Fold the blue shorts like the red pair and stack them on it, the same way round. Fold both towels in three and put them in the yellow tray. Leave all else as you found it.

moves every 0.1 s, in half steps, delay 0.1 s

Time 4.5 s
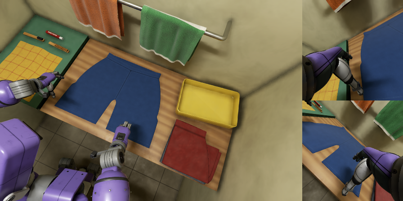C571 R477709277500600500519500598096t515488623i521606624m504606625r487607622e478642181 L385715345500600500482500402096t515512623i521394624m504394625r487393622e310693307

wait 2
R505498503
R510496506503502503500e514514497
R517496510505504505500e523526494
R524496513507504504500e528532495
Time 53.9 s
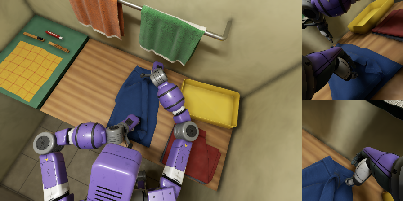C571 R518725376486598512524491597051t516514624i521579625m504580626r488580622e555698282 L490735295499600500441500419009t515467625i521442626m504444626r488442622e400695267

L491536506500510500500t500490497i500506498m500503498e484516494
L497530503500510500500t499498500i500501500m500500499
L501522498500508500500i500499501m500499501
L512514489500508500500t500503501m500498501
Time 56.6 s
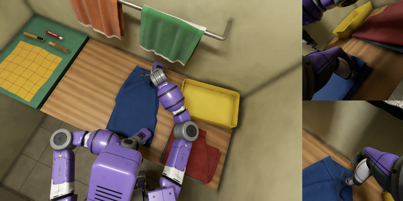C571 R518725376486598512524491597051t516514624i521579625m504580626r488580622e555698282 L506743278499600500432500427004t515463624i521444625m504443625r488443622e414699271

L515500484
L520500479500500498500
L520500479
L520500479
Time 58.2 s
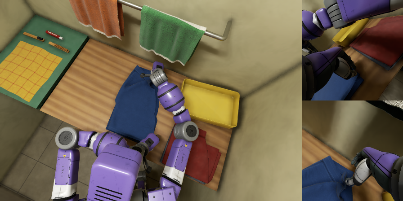C571 R518725376486598512524491597051t516514624i521579625m504580626r488580622e555698282 L516730270500600500431500427004t515463624i521444625m504443625r488443622e425687272

L490482511
L495488505
hold
L500500500
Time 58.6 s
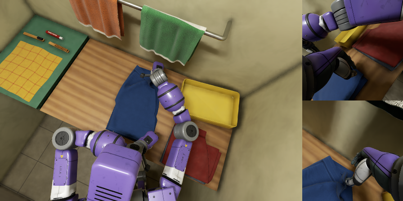C571 R518725376486598512524491597051t516514624i521579625m504580626r488580622e555698282 L514726272500600500431500427004t515463624i521444625m504443625r488443622e424686272

hold
R498500499t499503500i500497500m500497500r500497500
R492502492500502500500t499505500i500495500m500495500r500495500
R484504485500502498500i500495500m500495500r500495500
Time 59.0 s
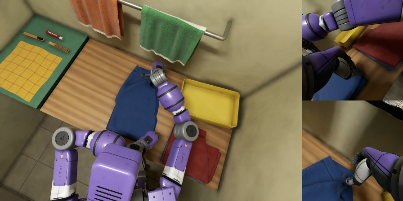C571 R517725375486598513525491596046t515516624i521577625m504577625r488577622e555699282 L514726272500600500431500427004t515463624i521444625m504443625r488443622e423686272

R479504482499502496500t500504500i500495500m500495500r500495500
R475504481501502496500t500504500i500495500m500495500r500495500
R474506479501504496500t500504500i500495500m500495500r500495500
R474508477499504496500t500504500i500495500m500495500r500495500
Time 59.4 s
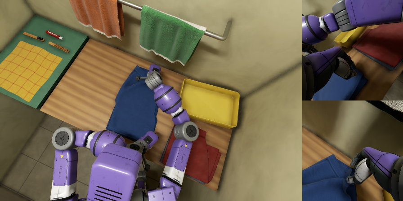C571 R512727370490599513527490596033t515522624i521570625m504570625r488570622e555700282 L514726272500600500431500427004t515463624i521444625m504443625r488443622e423686272

R472510478499504494500t500504500i500495500m500495500r500495500
R472510478501504494500t500504500i500495500m500495500r500495500
R472510478501504496500t500504500i500495500m500494500r500495500e495498503
R472512478501504494500t500504500i500495500m500494500r500495500
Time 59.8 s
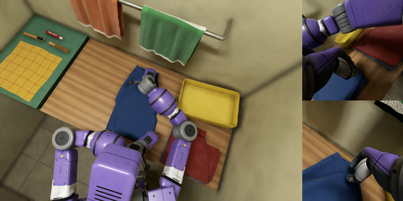C571 R506729366494599514529488595023t515526624i521564625m504564626r488564622e554700282 L514726272500600500431500427004t515463624i521444625m504443625r488443622e423686272

R472514480501504494500t500505500i500495500m500494500r500495500
R472516480501504494500t500505500i500495500m500494500r500495500
R475520481501506494500t500505500i500495500r500496500
R475522481501506494500t500505500i500497500
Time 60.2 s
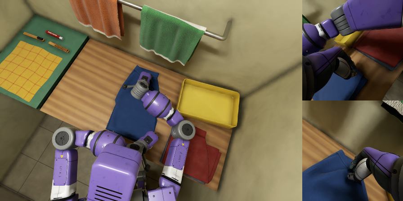C571 R501732362499599515532486594011t515532624i521558626m504557626r488558622e551702283 L514726272500600500431500427004t515463624i521444625m504443625r488443622e423686272

R473528482501506496500t500505500
R473532484501506496500t500502499i500498499
R478534485501508494500t501507498i500495499m500498499
R481532488501508494500t500502500i500501500m500500499
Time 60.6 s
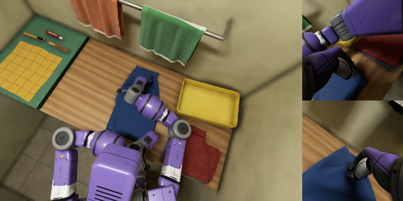C571 R496739358504599516536484592003t515537624i521554625m504556625r488557622e547705284 L514726272500600500431500427004t515463624i521444625m504443625r488443622e423686272

R488524495i500502501m500501500
R496516501500504498500
R507512513i500501500
R514510523
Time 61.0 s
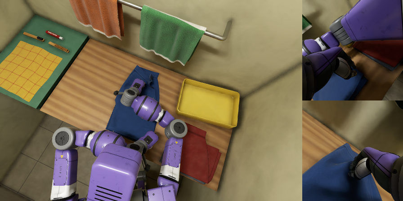C571 R495743358507599516539483590004t515538624i521556626m504556625r488557622e544707285 L514726272500600500431500427004t515463624i521444625m504443625r488443622e423686272

R514506525e499492502
R514502525
R515500527502500500500
R514500525
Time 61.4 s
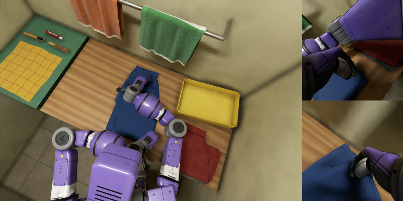C571 R498744364507599516539483591004t515537624i521556625m504556625r488557622e543706285 L514726272500600500431500427004t515463624i521444625m504443625r488443622e423686272

R514500525502500500500
R514500525
R514500525502500500500
R516500525504500499500t499500500
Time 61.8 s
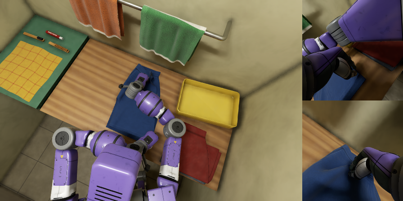C571 R501744370507598517539482590003t515537624i521555625m504556625r488557622e542705285 L514726272500600500431500427004t515463624i521444625m504443625r488443622e423686272

R516500523
R513500521i501502501
R511500522
R511502522502500500500
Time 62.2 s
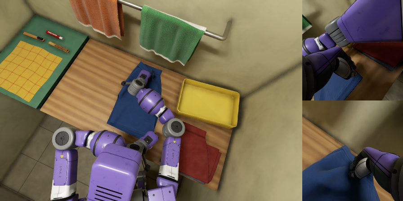C571 R504744375507598518539481590004t515537624i521556626m504556625r488557622e541705286 L514726272500600500431500427004t515463624i521444625m504443625r488443622e423686272

R511502520
R512502518i500501500
R512502518
R510502516t501501500i499501500
